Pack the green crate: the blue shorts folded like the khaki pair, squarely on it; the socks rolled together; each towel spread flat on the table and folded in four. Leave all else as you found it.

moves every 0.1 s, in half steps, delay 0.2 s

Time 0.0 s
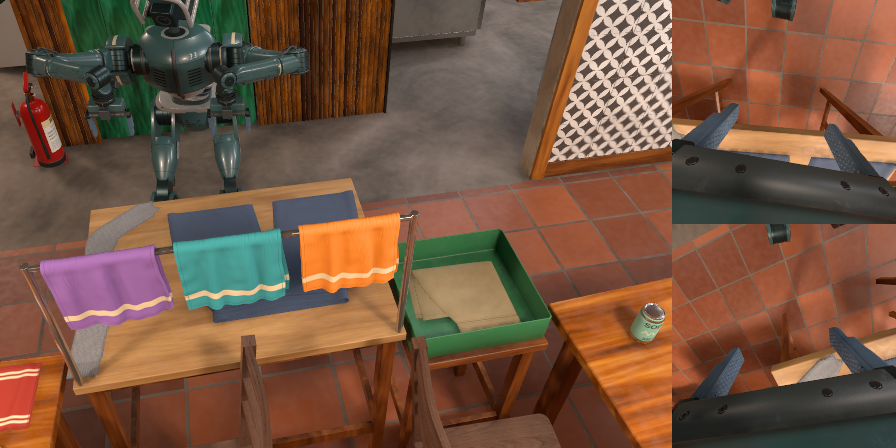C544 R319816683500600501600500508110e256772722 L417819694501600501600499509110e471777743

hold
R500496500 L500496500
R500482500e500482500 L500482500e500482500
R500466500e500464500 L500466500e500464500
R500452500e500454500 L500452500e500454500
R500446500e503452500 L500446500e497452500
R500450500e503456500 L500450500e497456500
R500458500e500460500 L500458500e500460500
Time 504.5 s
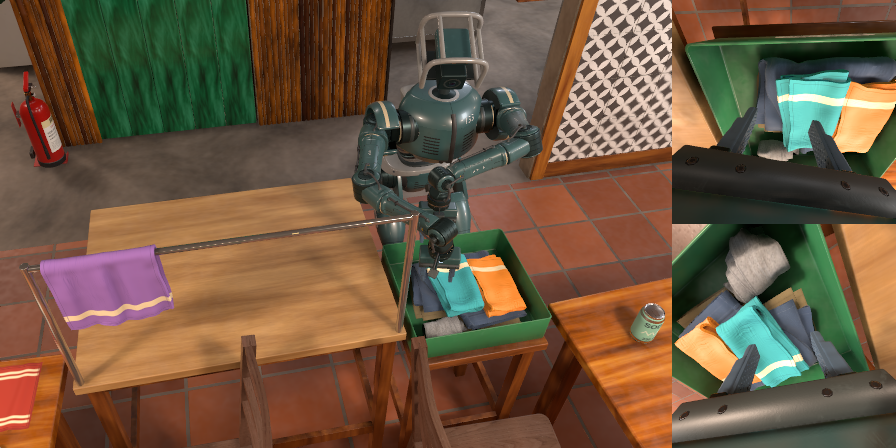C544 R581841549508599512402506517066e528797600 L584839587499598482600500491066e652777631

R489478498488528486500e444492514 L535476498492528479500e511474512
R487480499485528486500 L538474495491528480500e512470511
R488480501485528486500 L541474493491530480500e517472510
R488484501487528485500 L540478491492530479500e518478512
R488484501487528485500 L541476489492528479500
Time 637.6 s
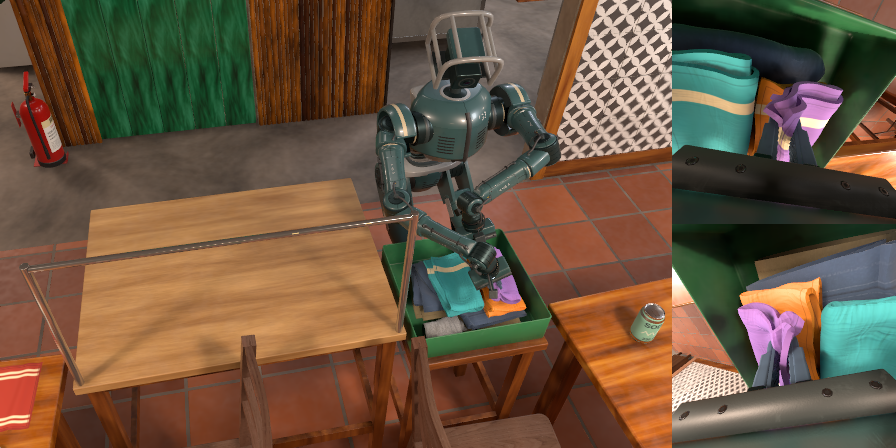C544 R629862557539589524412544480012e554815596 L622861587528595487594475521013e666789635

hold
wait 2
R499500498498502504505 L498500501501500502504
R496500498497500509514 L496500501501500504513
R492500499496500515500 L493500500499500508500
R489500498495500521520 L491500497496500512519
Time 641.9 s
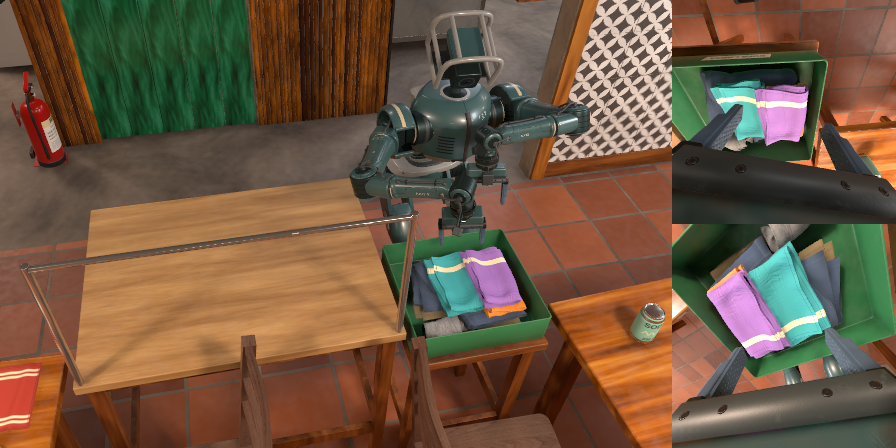C544 R597823572516598508402515513100e524794601 L623819611506597478599491491100e691768649

R471482557498534494500 L530488547494520499500
R475484554498534494500 L529490545494522499500
R475484554500534493504 L528490544493522500504
R478484552500534493500 L526490541493522500500
R481486553500534493500 L526492538494520499500
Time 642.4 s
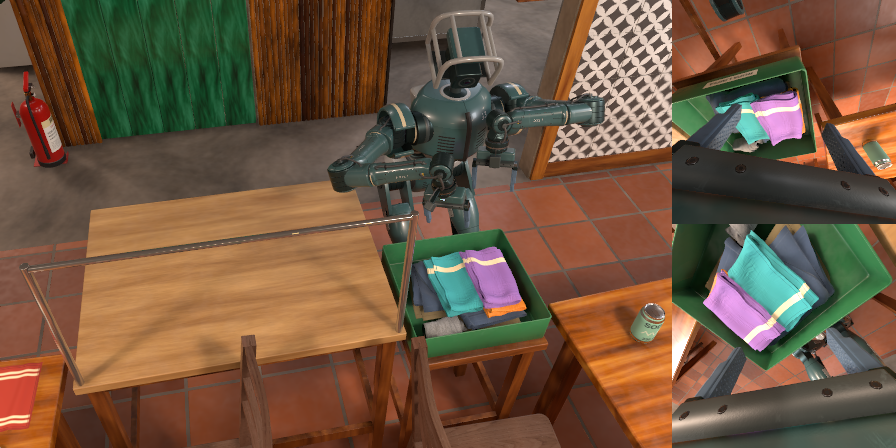C544 R589818587523597501412520542107e510793608 L631816624502596471595489471107e704766657

R482488551501534494500 L524494534494520499500
R484488547501534494503 L523496533494520499503
R489490540499528496500 L517496525496518501500
R492494527499520496500 L511498516497512500500
R498498514 L506500508497506500500
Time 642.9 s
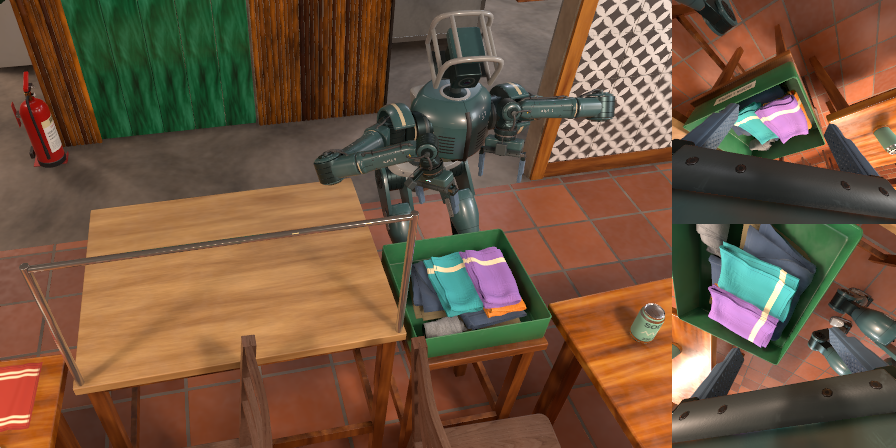C544 R584815600527596492430525567110e501793615 L637814633497594465588486455110e713768665

R498500504
Re498492504
hold
R500500500500500500500
hold
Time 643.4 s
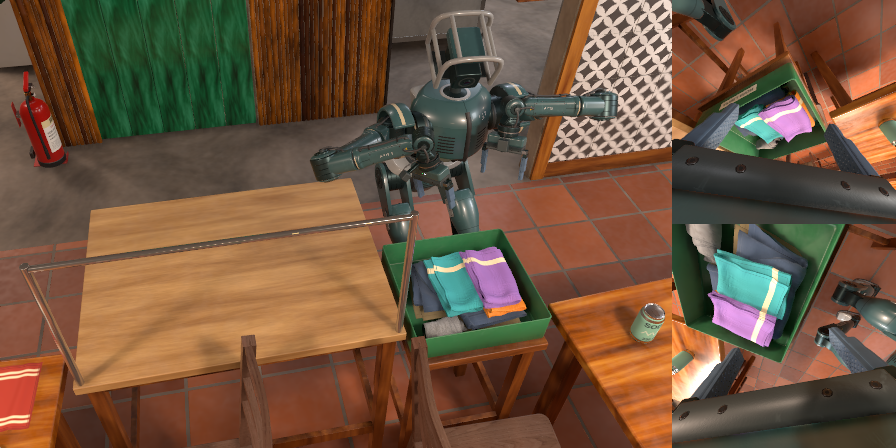C544 R584814602528596490435526571110e500791616 L638814635495593463586485452110e714769666

hold
hold
hold
hold
hold
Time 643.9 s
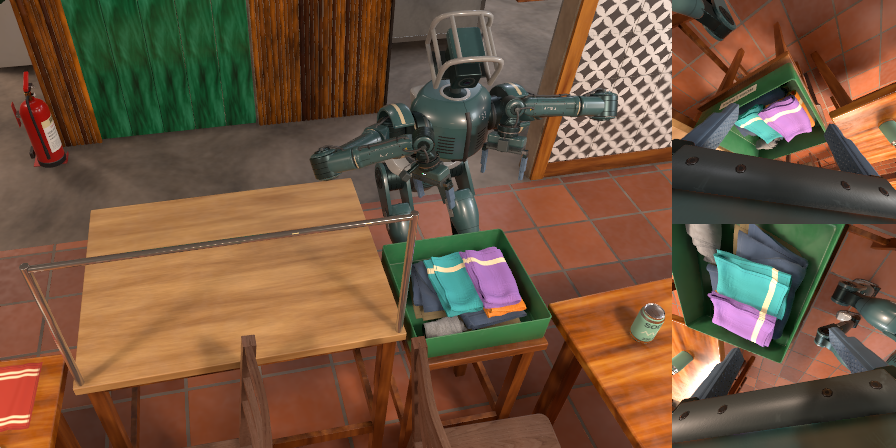C544 R584814602528596490435526571110e500792616 L638814635495593463586485452110e714769666

hold
hold
hold
hold
hold
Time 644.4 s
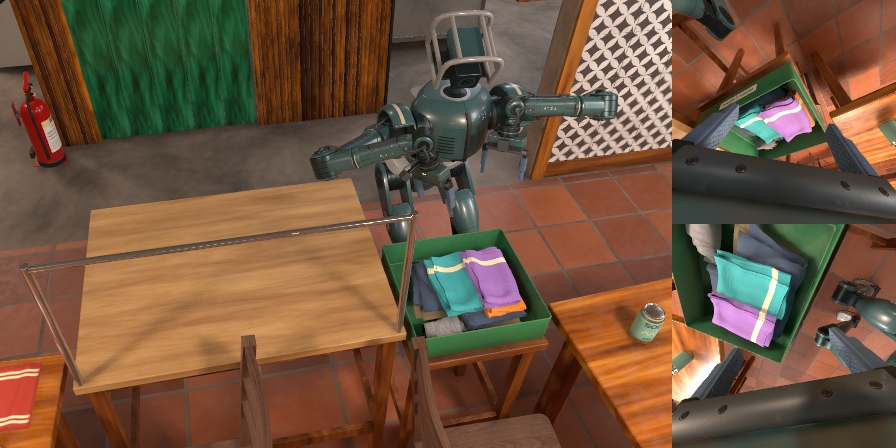C544 R584814602528596490435526571110e500792616 L638814635495593463586485452110e714769666

done
